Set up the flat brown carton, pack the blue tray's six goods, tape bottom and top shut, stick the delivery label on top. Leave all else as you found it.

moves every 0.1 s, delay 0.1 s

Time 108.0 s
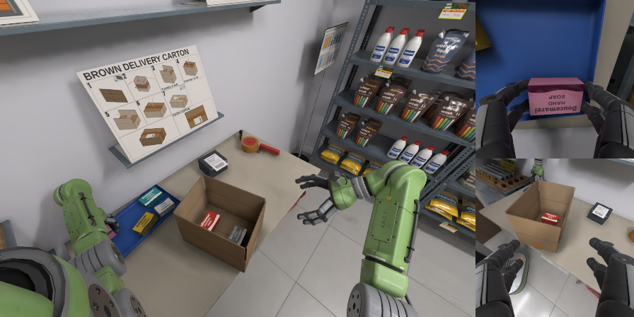C543 R551628338423561519516490598109t518437647i518563647m482563647r482437646e566617262 L362688339493599490439488422079t518550647i518455647m482455647r482549647e418620287

Lt500478498i500537492m500537492r500459492
Lt500480498i500534493m500534493r500462493
Lt500483499i500531495m500531495r500465495
Lt500485500i500528496m500528496r500468496
Lt500487499i500526496m500526496r500471496
Lt500487500i500525497m500524497r500472497
Lt500488500i500524497r500473497
Li500523497m500523497
L501496499t500488500
L501485498500500501500m500522497r500474498
L501473499501501503500
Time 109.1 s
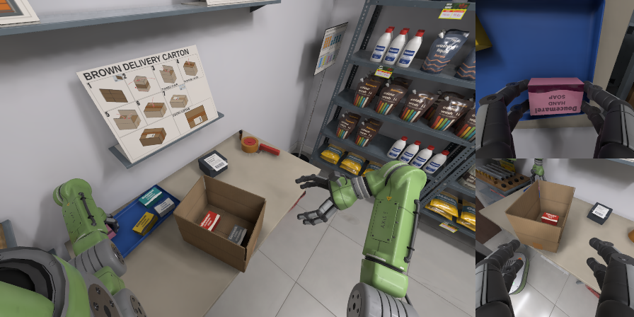C543 R551628338423561519516490598109t518437647i518563647m482563647r482437646e566617262 L362686339492599490439488422079t518550647i518455647m482455647r482550646e419620287

L501464501503501510500
L503461502504500518500
L508467502504498523500
L512476502504497525500
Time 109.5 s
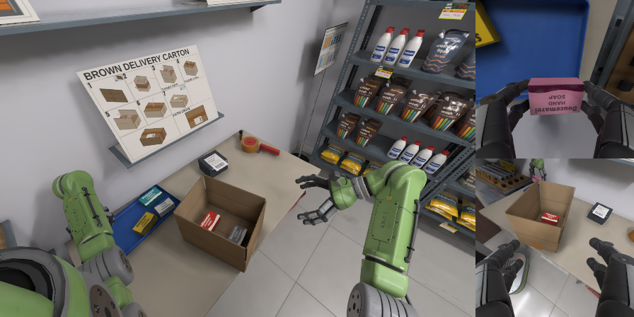C543 R551628338423561519516490598109t518437647i518563647m482563647r482437646e566617262 L363671340470595496443479421079t518550647i518455647m482455647r482550647e428622282

L516481503504495526500
L519482504505493526500
L524481505506492525500
L528480505508490524500
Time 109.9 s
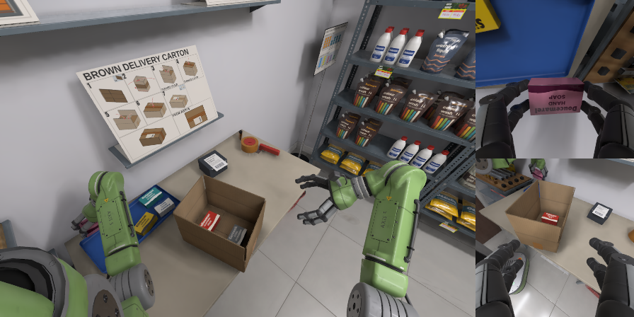C543 R551628338423561519516490598109t518437647i518563647m482563647r482437646e566617262 L369663342439579498461467414079t518550647i518455647m482455647r482550647e440629275

L533479506510488522500
L536480507513487520500
L539479509515485515500
L542478510516483510500
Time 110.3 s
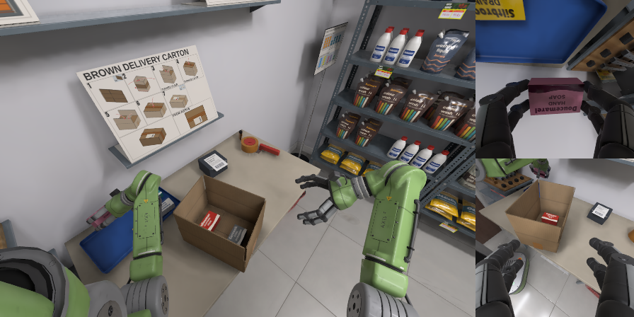C543 R551628338423561519516490598109t518437647i518563647m482563647r482437646e566617263 L383654345420559497486476404079t518550647i518455647m482455647r482550647e448631272

L547474512518482505500
L551471514519483499500
L555467515519489493500
L557465515518496488500
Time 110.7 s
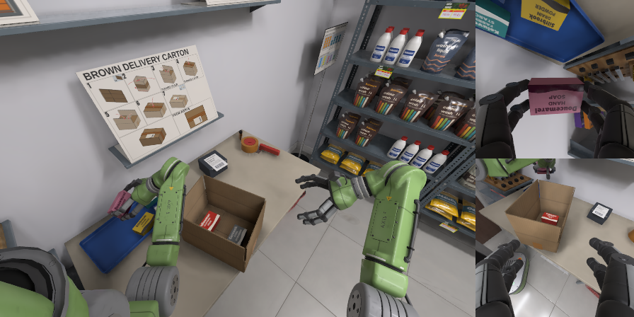C543 R551628338423561519516490598109t518437647i518563647m482563647r482437646e566617262 L404643350420560495508503400079t518550647i518455647m482455647r482550647e453626279

L559465513517503484500
L560467512516508483500
L560471510513513482500
L559475509511517482500e508489494
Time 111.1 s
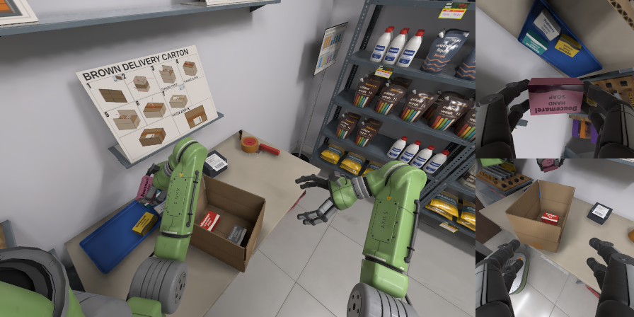C543 R551628338423561519516490598109t518437647i518563647m482563647r482437646e566617262 L430630356436575518501524403079t518550647i518455647m482455647r482550647e457620279

L560480507509520482500e507493493
L561485505507521483500e506495494
L561492501503522483500e505496493
L559498496501523483500
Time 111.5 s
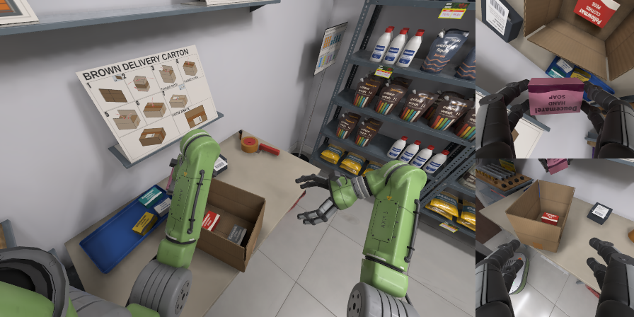C543 R551628338423561519516490598109t518437647i518563647m482563647r482437646e566617262 L456624359463584540482536408079t518550647i518455647m482455647r482550647e460618275

L555505487497523483500
L550510477494522483500
L543511467492521482500e493499479
L536510463491518482500e492502480
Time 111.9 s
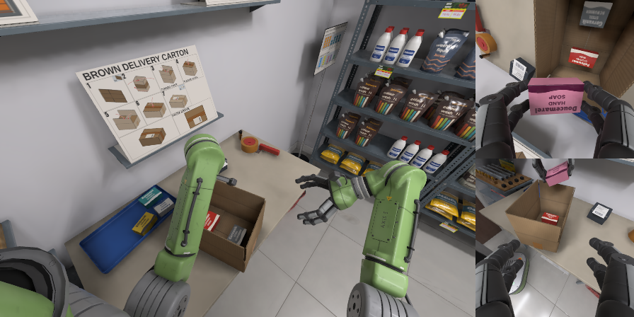C543 R551628338423561519516490598109t518437647i518563647m482563647r482437646e566617262 L477628351496591541463537415079t518550647i518455647m482455647r482550647e458617267

L521506474493512488500
L508502489
hold
L500500500
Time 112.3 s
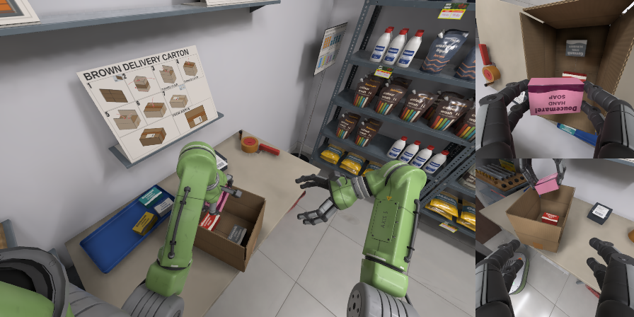C543 R551628339423561519516490598109t518437647i518563647m482563647r482437646e566617263 L483629344509593535458536416079t518550647i518455647m482455647r482550647e457618264

hold
hold
L499500498
L498500498
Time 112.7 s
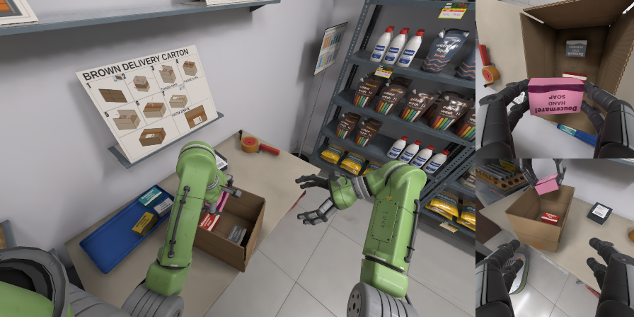C543 R551628338423561519516490598109t518437647i518563647m482563647r482437646e566617262 L483630344510593535458535416079t518550647i518455647m482455647r482550647e457618264

hold
hold
hold
L500516499493500502500
L500533498486499504500
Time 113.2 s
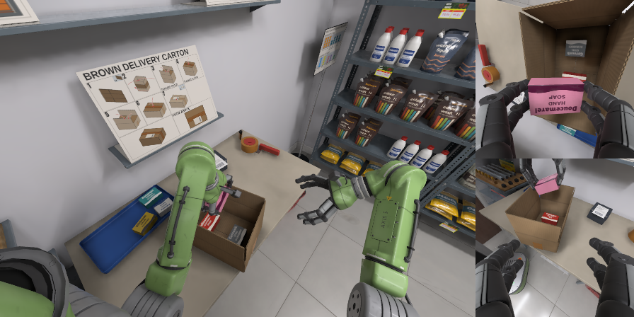C543 R551628338423561519516490598109t518437647i518563647m482563647r482437646e566617262 L483630344510594534458535416079t518550647i518455647m482455647r482550647e457617265

L500541499483499505500
L500539500484499505500
L500539500484500505500
L500541500485500505500e507502519
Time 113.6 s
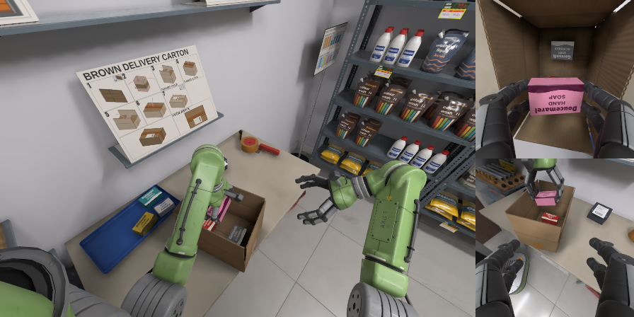C543 R551628338423561519516490598109t518437647i518563647m482563647r482437646e566617262 L483647344502599511457510410079t518550647i518455647m482455647r482550647e459615271

L500544500487500505500
L500546500489500504500
L500547499493500502500
L500546499496500501500
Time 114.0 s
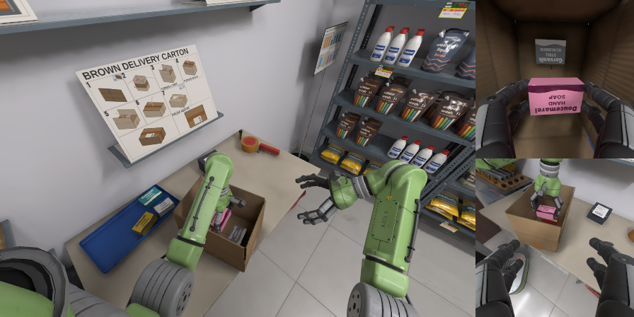C543 R551628338423561519516490598109t518437647i518563647m482563647r482437646e566617262 L483666343495599491457490410079t518550647i518455647m482455647r482550647e461619277

L499540499
L499533499
L499526499501500500500
L500519499
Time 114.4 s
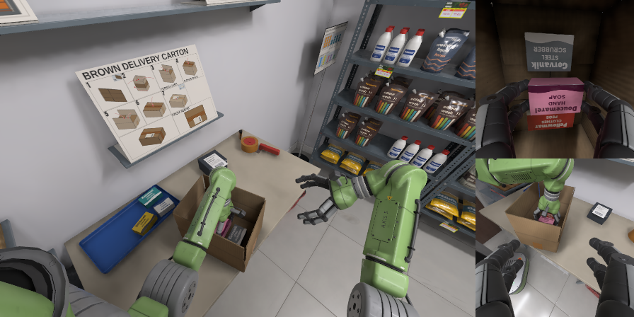C543 R551628338423561519516490598109t518437647i518563647m482563647r482437646e566617262 L483682343494599488457487411079t518550647i518455647m482455647r482550647e461626277

L500510499
hold
hold
hold
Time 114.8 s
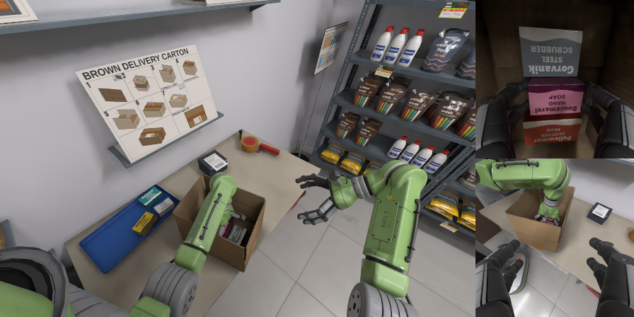C543 R551628338423561519516490598109t518437647i518563647m482563647r482437646e566617262 L483686343494599489457487410079t518550647i518455647m482455647r482550647e461627277

L499500499t500494500i500512499m500511499r500487500
Lt500501500i500500501m500500501r500500501
L500499499i500499500m500499500r500501500
L500497499t500501500i500499500m500499500r500501500
L500495499t500502500i500499500m500499500r500502500
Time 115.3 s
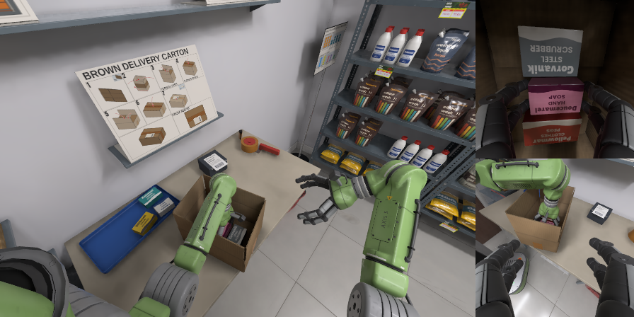C543 R551628338423561519516490598109t518437647i518563647m482563647r482437646e566617262 L483686343494599489457488410083t518552647i518453647m482453647r482552647e461627277

L499490499t500503500i500498500m500498500r500502500
L499472499t500505500i500492500m500492500r500506500
L499454499501500500500t500503500r500504500
L500444499503500499500r500502500
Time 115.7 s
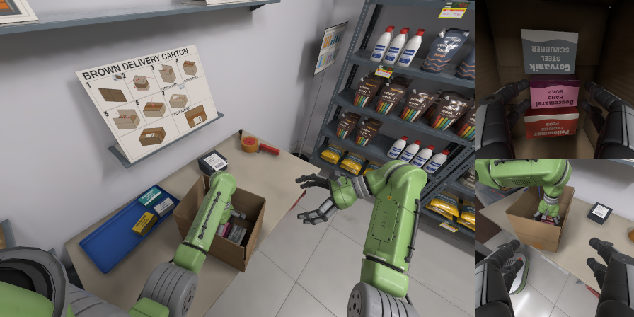C543 R551628338423561519516490598109t518437647i518563647m482563647r482437646e566617262 L483678343494599489457488410092t518556647i518448647m482448647r482555647e461622277

L500444498506500498500
L499444498510500497500
Re500499501 L499445498513500495500e495491485
L499449497516500494500
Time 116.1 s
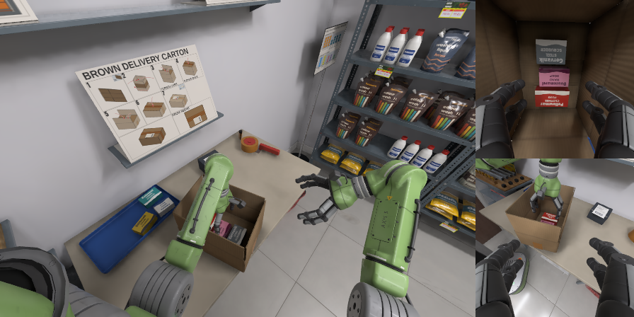C543 R551628338423561519516490598109t518437647i518563647m482563647r482437646e566617262 L483656343498600501457500410096t518556647i518445647m482445647r482556647e459615272

L498454497517500494500
L496455500517501494500
L492456507517502495500
L481463524513506498500t500499500
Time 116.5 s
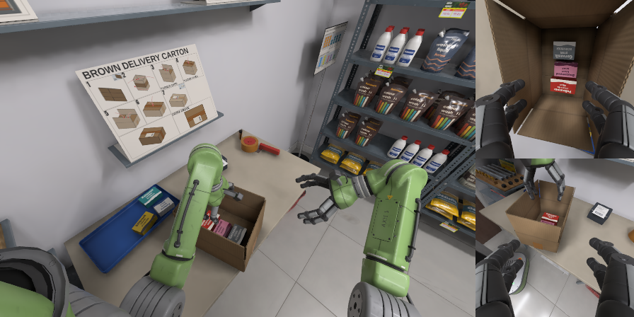C543 R551627338423561519516490598109t518437647i518563647m482563647r482437646e566616263 L483635344508596526457526413096t518556647i518445647m482445647r482556647e457615266

L469474540508509502500
L458486549503510505500
L451495548500508507500
L445504541497505508500
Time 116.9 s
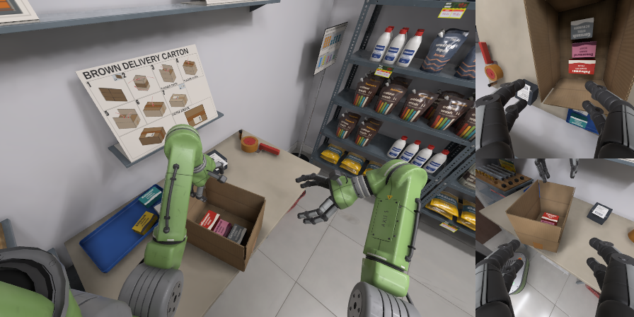C543 R551627339423561519516490598109t518437647i518563647m482563647r482437646e566616263 L469626361508594533446533422095t518555647i518445647m482445647r482556647e455612280

L442512532496500509500
L441522519495494508500
L442530507496490506500
L444538495498487502500
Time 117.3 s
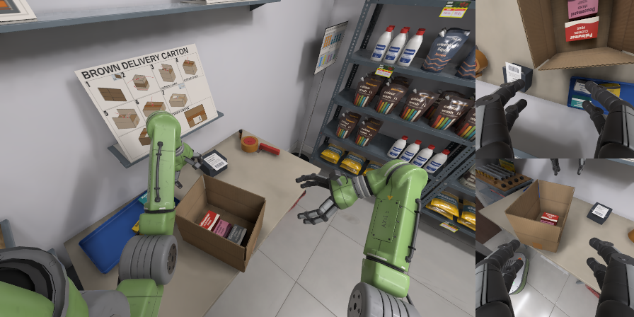C543 R551627338423561519516490598109t518437647i518563647m482563647r482437646e566616262 L446633373498596526445521419095t518555647i518445647m482445647r482556647e449612289

L446542486500486499500
L448544478502488495500
L450542473503492493500
L450541471501496491500
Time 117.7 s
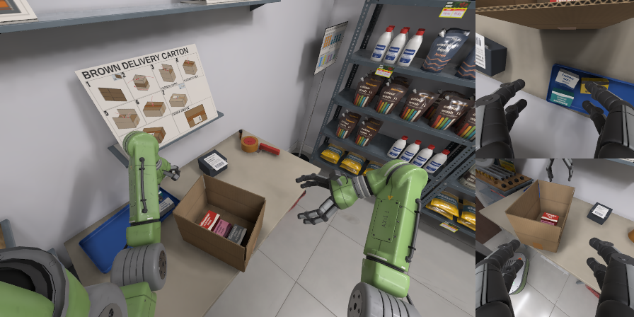C543 R551627338423561519516490598109t518437647i518563647m482563647r482437646e566616262 L424650367498597526461523411095t518555647i518445647m482445647r482556647e442622281

L452541471496499490500
L458538477488502488500
L466534482481503487500
L475526487477503488500
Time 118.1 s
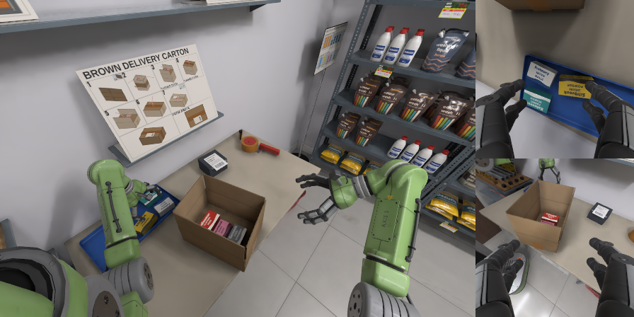C543 R551627339423561519516489598109t518437647i518563647m482563647r482437646e566616263 L405666358513598516465520409095t518555647i518445647m482445647r482556647e432621284

L484518489477502490500
L492507493486501494500
L498500496495500498500
hold
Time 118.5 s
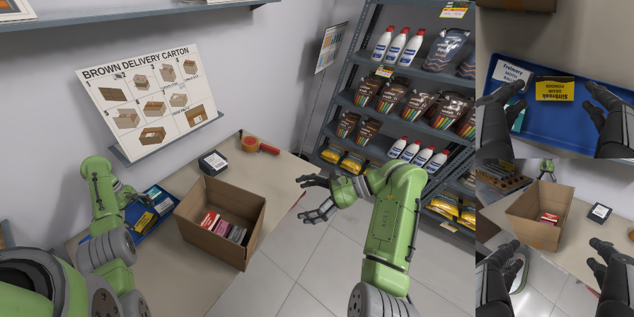C544 R551627338423561519516490598109t518437647i518563647m482563647r482437646e566616261 L400673353526596490464500407095t518555647i518445647m482445647r482556647e425614293

hold
L502499499500500501500
L501500500
L500507500t500498500i500502500m500502500r500498500
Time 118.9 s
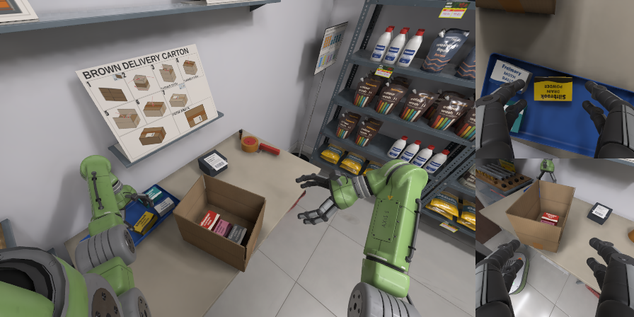C543 R551627338423561519516490598109t518437647i518563647m482563647r482437646e566616263 L400673353525596490464500407095t518555647i518445647m482445647r482556647e425614294

L501519499500499500500t500494500i500508500m500508500r500492500
L501526498500498500500t500499500i500501500m500501500r500499500
L501524499t500502500i500498500m500498500
L501521499
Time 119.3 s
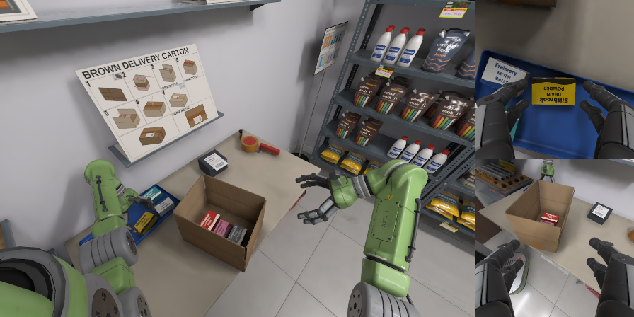C543 R551627338423561519516490598109t518437647i518563647m482563647r482437646e566616262 L400681353526596490465499406088t518552647i518448647m482448647r482552647e425618294

L501520499501499500500
L501515499
L501507499
L501501499
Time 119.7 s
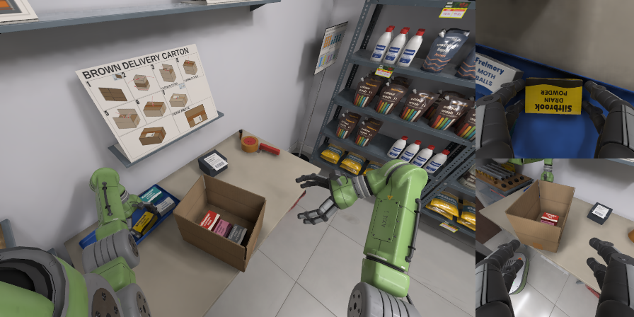C543 R551627338423561519516490598109t518437647i518563647m482563647r482437646e566616262 L400688353526596490466500406093t518555647i518446647m482445647r482555647e424621294

hold
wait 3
L501499499
hold
hold
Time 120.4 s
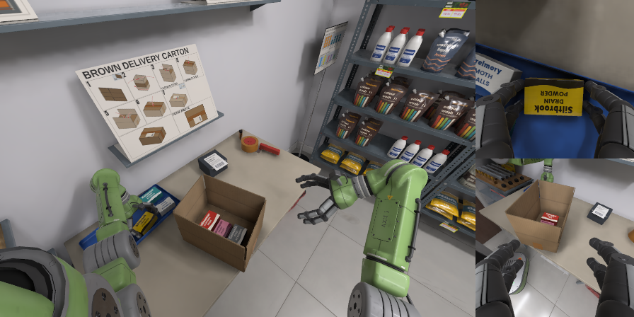C543 R551627338423561519516490598109t518437647i518563647m482563647r482437646e566616262 L400689353526596491466500406093t518555647i518446647m482445647r482555647e425621293

Lt500494500i500504500m500505500r500495500
Li500509500m500509500r500491500
L501499499i500504500m500504500r500496500
Lt500503500i500499500m500499500r500501500
Lt500492500i500514500m500514500r500486500
Lt500480499i500530497m500531497r500469497
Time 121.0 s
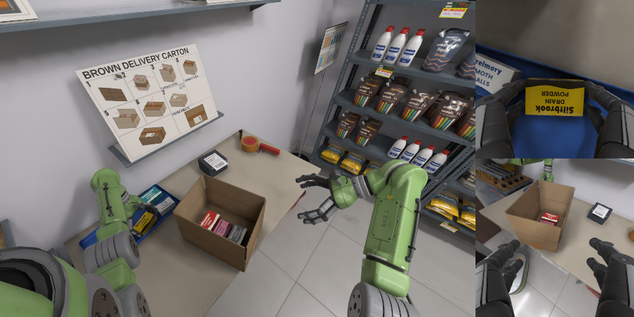C543 R551627338423561519516490598109t518437647i518563647m482563647r482437646e566616262 L400689353526596491466500406086t518551647i518450647m482449647r482550647e425621293

L501499499t500471496i500542492m500543492r500457491
Lm500541492
hold
Lt500475497i500538493m500539493r500461493
Lt500477497i500535494m500536494r500464494
L500498499t500479498i500533495m500533495r500467495
L500491499t500480499i500531496m500531496r500468496
L500479499500500501500t500481498i500530496m500530496r500469496
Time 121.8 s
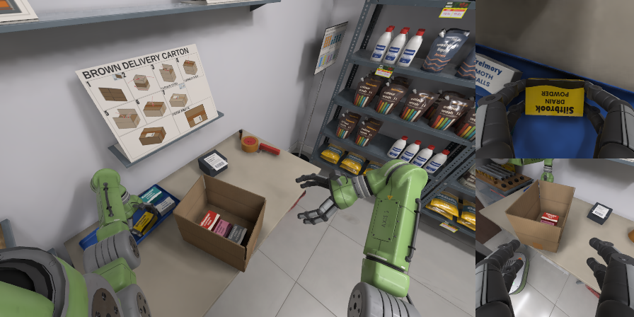C543 R551627338423561519516490598109t518437647i518563647m482563647r482437646e566616262 L400688353526596491466500406082t518549647i518451647m482451647r482549647e425620293

L501467501505500503500t500482499i500529497r500470497
L503459503512500505500i500528497m500529497r500471497
L509458506518499507500
L519464510522497508500t500482499m500528497
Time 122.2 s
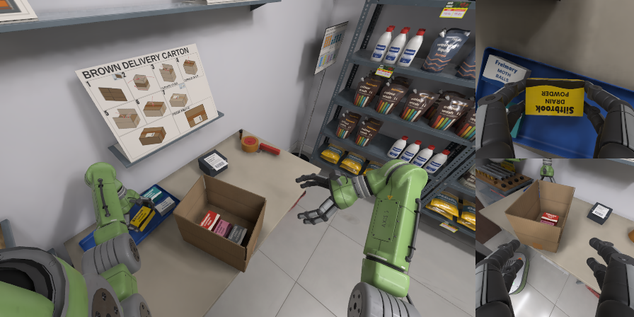C543 R551627338423561519516490598109t518437647i518563647m482563647r482437646e566616262 L401675354520598502466509406082t518549647i518451647m482451647r482549647e430620286

L530469515523495506500
L540470521524492503500
L544469525524490499500
L544469526524490494500
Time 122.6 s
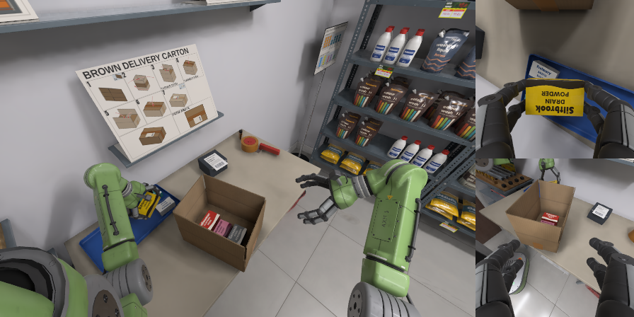C543 R551627338423561519516490598109t518437647i518563647m482563647r482437646e566616263 L414661363511593536473537411082t518549647i518451647m482451647r482549647e441626274

L541466525524491490500
Re500499501 L537464523523492487500e511511485
L534461519520494484500e506507489
L532460516517496480500e503503493
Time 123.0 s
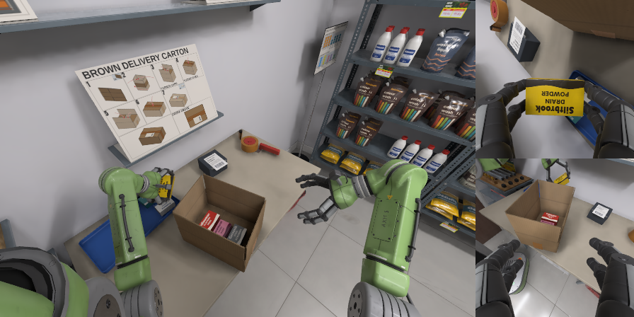C543 R551627338423561519516490598109t518437647i518563647m482563647r482437646e566615262 L430646374517574565491566426082t518550647i518451647m482451647r482549647e445630267

L530460511513499477500e500499498
L528463505508503475500e497496502
L527466498503507475500e494494508
L527468491498512477500e492491512
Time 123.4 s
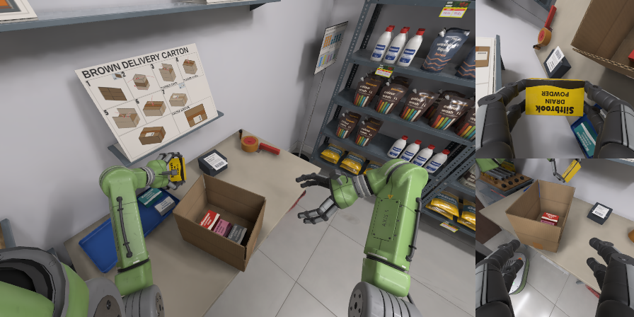C543 R551627338423561519516490598109t518437647i518563647m482563647r482437646e566615262 L444630378538555575515576436082t518550647i518451647m482451647r482549647e445629267

L531472484494517481500
L537475478492521486500
L544482474490523493500
L549490472489523502500
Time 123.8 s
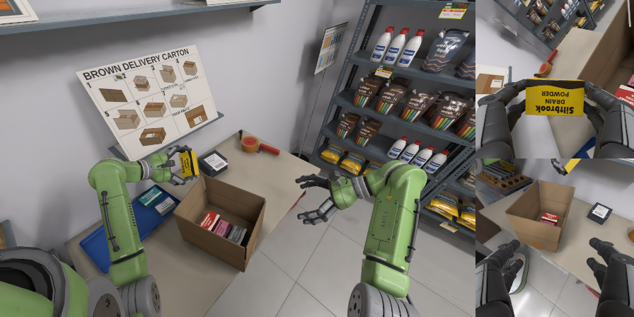C543 R551628338423561519516490598109t518437647i518563647m482563647r482437646e566616262 L459620371566549558516566426082t518550647i518451647m482451647r482549647e443624272

L552500471489522510500
L553509469489519516500
L552516466490515520500
L549519461491512523500e520496494
